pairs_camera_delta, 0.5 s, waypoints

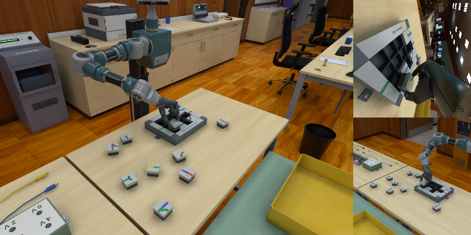R -11 21 1074, 42 90 7, 66 -36 66, 27, tips 14 17 124, 16 73 125, 6 45 63, -10 43 56, -22 42 51. Base. Camera 1515, 4 -85 -53

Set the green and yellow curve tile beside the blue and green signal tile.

position x=+9 y=+18 z=+11 rotation rx=+0.5 ry=-3.4 rz=+5.9 grip=-14 thumb thumb_x=+1 thumb_y=+17 thumb_z=-3 index index_x=+2 index_y=-16 index_z=-4 middle middle_x=+0 middle_y=-1 middle_z=+1 ring ring_x=+0 ring_y=+0 ring_z=+0 little little_x=+0 little_y=+0 little_z=+0 | base forward=+0 left=+0 turn_left=+0.0
